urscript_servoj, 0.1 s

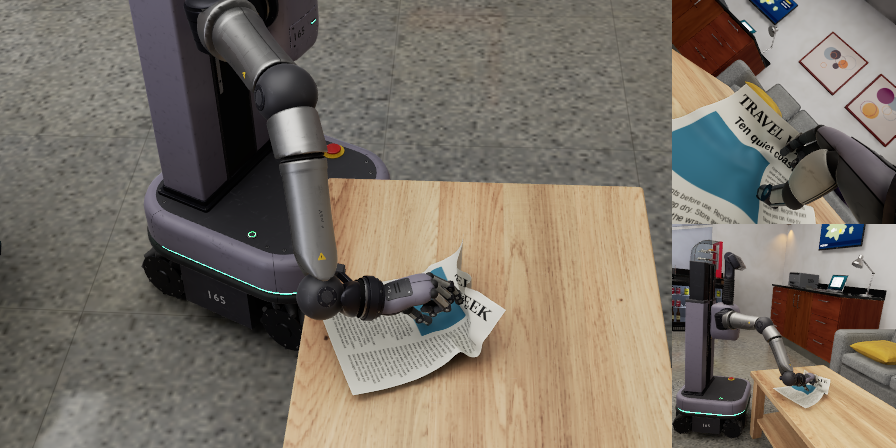R joints 102 31 -19 62 -82 78 45, 576 -335 471, 42 42 -80, 63 51 59, 29, tips 12 10 105, 12 68 105, 5 37 62, -8 34 56. Torso joints 365. Camera 1108 -1379 1699, -42 61 -67, 85 53 -5
servoj([1.7802, 0.5448, -0.3377, 1.0737, -1.4321, 1.3674, 0.7771])
rq_move(162)
set_thumb([0.012, 0.010, 0.105])
set_index([0.012, 0.068, 0.105])
set_middle([0.005, 0.037, 0.062])
set_ring([-0.008, 0.034, 0.056])
set_torso([0.365])

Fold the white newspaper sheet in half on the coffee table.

servoj([1.6027, 0.5838, -0.2597, 0.8385, -1.4451, 1.4935, 0.7952])
